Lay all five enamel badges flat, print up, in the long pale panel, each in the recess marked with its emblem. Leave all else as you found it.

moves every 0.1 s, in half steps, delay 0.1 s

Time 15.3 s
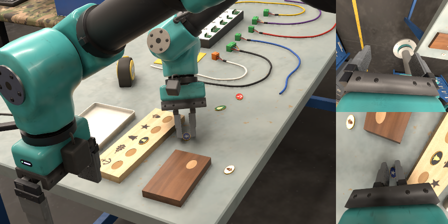C532 R497656479502587450400500497017 L454616386500600500551500586094

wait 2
R494490501500502500500
R489478501500508500500
R472466506500526500500
R454462512500544500500
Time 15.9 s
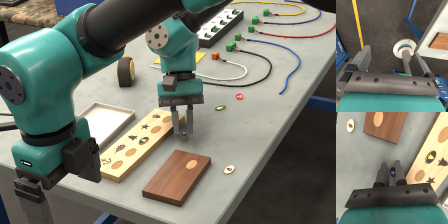C532 R495653480499587450400501502017 L454616386500600500551500586094

R439468515499560502500
R435482517499564502500
R446494516500554500500
R466504511500534500500
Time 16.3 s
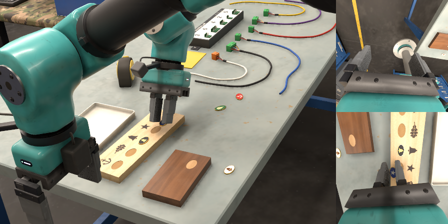C532 R482647483478586454410500544017 L454616386500600500551500586094

R482510506500518500500
R492510504502508501500
R496504502502502501500
R500502500
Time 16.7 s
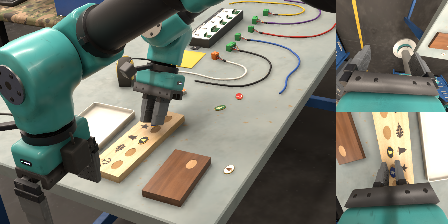C532 R478649484473587458416500554017 L454616386500600500551500586094

hold
hold
hold
R498506499
R498510496
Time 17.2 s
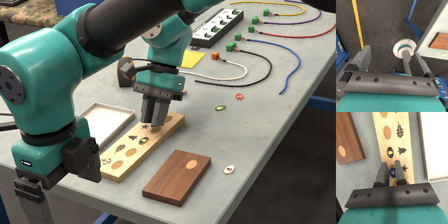C532 R478649484473587458416500554017 L454616386500600500551500586094

R498512496500502500500
R500510497
R498508499
R500504500500500500506
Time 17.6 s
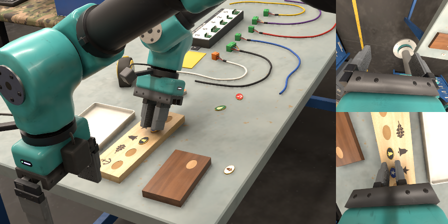C532 R478651483472587458416500555017 L454616386500600500551500586094

R500502500
R500502500
hold
hold
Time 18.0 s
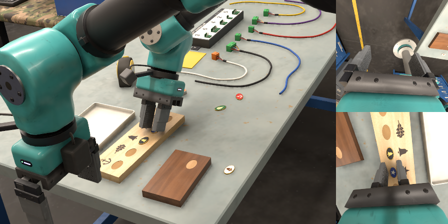C532 R478652483472587458416500555023 L454616386500600500551500586094

hold
R508488506500498500507
R522476515500496500500
R548472533500488500500
R573476550500480500500
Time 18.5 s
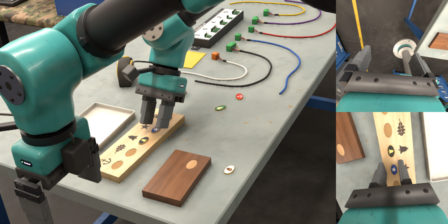C532 R479650484473587458416500554030 L454616386500600500551500586094

R593482566500472500500
R605488573500466500500
R610496577500464500500
R608502576500466500500
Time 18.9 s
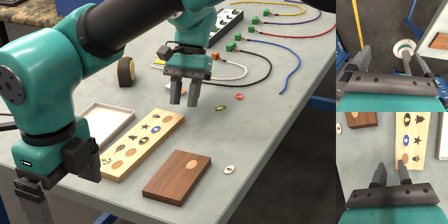C532 R499646498481587453407499536030 L454616386500600500551500586094

R607508575500468497500
R602514571500468497500
R580518556500476500500
R554522538500484500500
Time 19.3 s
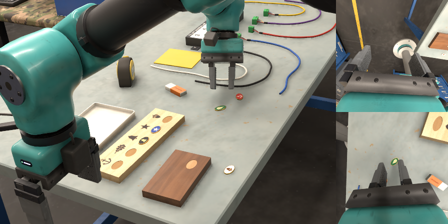C532 R522647514493587450401500513030 L454616386500600500551500586094

R529518521
R513514510
hold
hold
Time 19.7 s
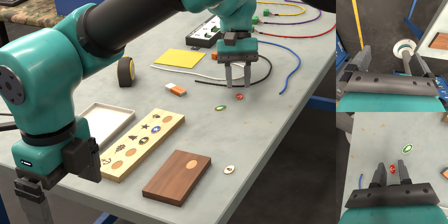C532 R530651519497586450400500506030 L454616386500600500551500586094

R500500500
hold
R500502500
R502510497500498500500
R503520492500496500500
R502522494
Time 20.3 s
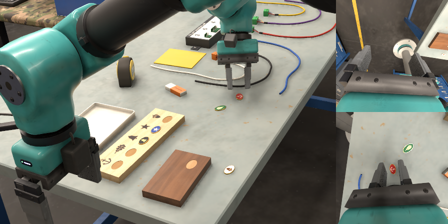C532 R530652519497586450400500505030 L454616386500600500551500586094

R501520496500498500500
R501514498
R501508498
hold
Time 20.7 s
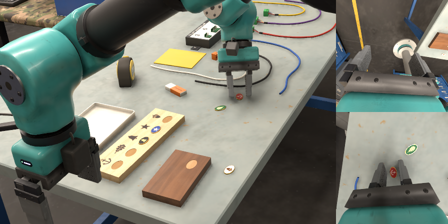C532 R530656518498586450400500504030 L454616386500600500551500586094

R500504500500500500484
hold
hold
hold
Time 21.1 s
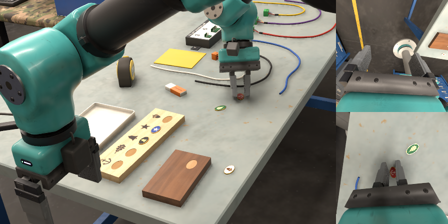C532 R531656518498586450400500504017 L454616387500600500551500586094

hold
hold
R493492492
R484480485500502500500
R465470470500506500500
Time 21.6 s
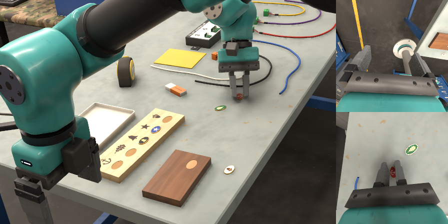C532 R530656518498587450400500504017 L454616386500600500551500586094

R446468452500510500500
R427470434500514500500
R416476426500518500500
R410482418500522500500
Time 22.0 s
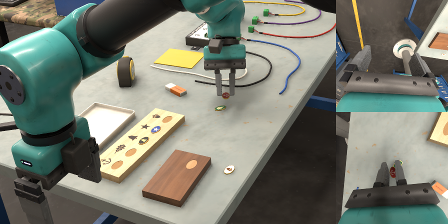C532 R519649508495587450401500511017 L454616386500600500551500586094

R408486416500522500500
R408490416499522502500
R407492418499522502500
R407494418499522502500
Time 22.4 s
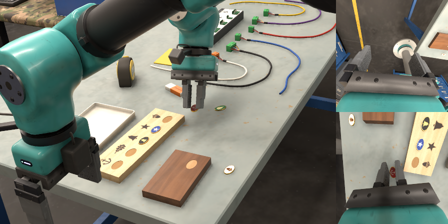C532 R499646490487587452404501526017 L454616386500600500551500586094

R407498418500522500500
R410502418500522500500
R410504418500522503500
R411506422500520503500
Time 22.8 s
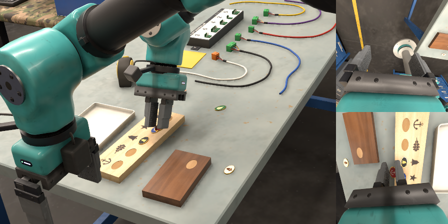C532 R479645472480587454409501542017 L454616386500600500551500586094

R419510428500518500500
R441514448500512500500
R459514465500508503500
R478512483
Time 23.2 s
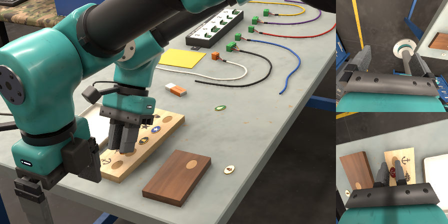C532 R464647458475587457415501552017 L454616386500600500551500586094

R491510493
R496506499500500500500
hold
hold
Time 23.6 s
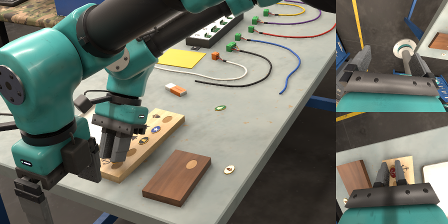C532 R459649454473587458416500554017 L454616386500600500551500586094

hold
R500506500
R498510499
R498512499
R500510497
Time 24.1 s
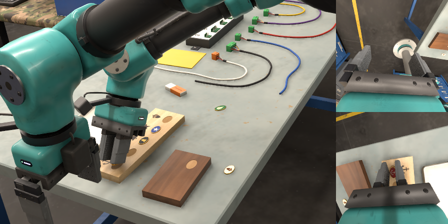C532 R459650454473587458416500554017 L454616386500600500551500586094

R500508497
R500504500500500500510
R500502500500500500506
R500500500
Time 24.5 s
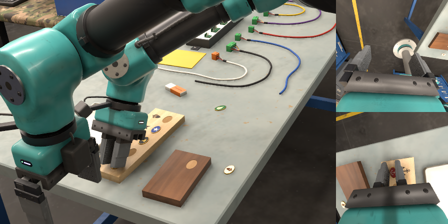C532 R459652454473587458416500554017 L454616386500600500551500586094

hold
hold
hold
R508488499500502500507
R521478499
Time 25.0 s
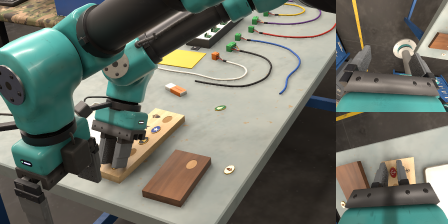C532 R459652454473587458416500554023 L454616386500600500551500586094

R548472497
R576476494500502500500
R603480493500504500500
R617488494501504498500
